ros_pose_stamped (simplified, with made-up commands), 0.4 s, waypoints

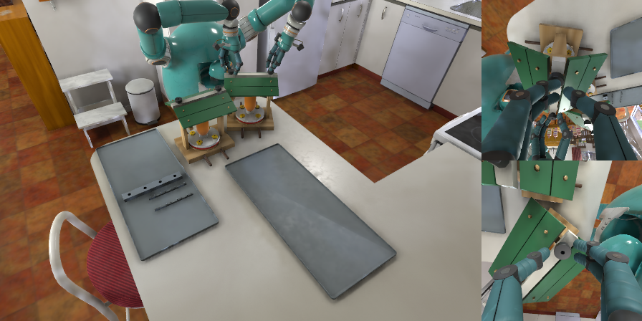R 291 -12 265, 0 0 -100, -99 -17 0, 36, tips 0 -27 145, 12 26 146, -12 26 146. L 385 124 281, -20 -37 -91, 89 -46 -1, 4, tips 0 11 146, 12 -10 147, -12 -10 146. Base. Camera 1319 -614 874, -61 39 -69, 53 85 0
right_pose: {position: {x: 0.2911, y: -0.0117, z: 0.2654}, orientation: {x: 0.766, y: -0.643, z: 0.001, w: 0.000}}
right_gripper: {position: 0.0356}
right_thumb: {thumb_x: 0.0000, thumb_y: -0.0267, thumb_z: 0.1451}
right_index: {index_x: 0.0115, index_y: 0.0255, index_z: 0.1462}
right_middle: {middle_x: -0.0115, middle_y: 0.0263, middle_z: 0.1464}
left_pose: {position: {x: 0.3854, y: 0.1243, z: 0.2808}, orientation: {x: 0.835, y: 0.507, z: -0.184, w: 0.109}}
left_gripper: {position: 0.0038}
left_thumb: {thumb_x: 0.0000, thumb_y: 0.0110, thumb_z: 0.1456}
left_index: {index_x: 0.0115, index_y: -0.0097, index_z: 0.1467}
left_middle: {middle_x: -0.0115, middle_y: -0.0101, middle_z: 0.1464}
base: {forward: 0.0000, left: 0.0000, turn_left: 0.000}

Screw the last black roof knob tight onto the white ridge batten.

right_pose: {position: {x: 0.2896, y: -0.0086, z: 0.2655}, orientation: {x: 0.969, y: -0.245, z: 0.000, w: 0.000}}
right_gripper: {position: 0.0359}
right_thumb: {thumb_x: 0.0000, thumb_y: -0.0268, thumb_z: 0.1450}
right_index: {index_x: 0.0115, index_y: 0.0257, index_z: 0.1462}
right_middle: {middle_x: -0.0115, middle_y: 0.0261, middle_z: 0.1464}
left_pose: {position: {x: 0.3855, y: 0.1245, z: 0.2783}, orientation: {x: 0.836, y: 0.506, z: -0.182, w: 0.111}}
left_gripper: {position: 0.0053}
left_thumb: {thumb_x: 0.0000, thumb_y: 0.0110, thumb_z: 0.1448}
left_index: {index_x: 0.0115, index_y: -0.0141, index_z: 0.1480}
left_middle: {middle_x: -0.0115, middle_y: -0.0088, middle_z: 0.1460}
base: {forward: -0.0001, left: 0.0002, turn_left: 0.000}
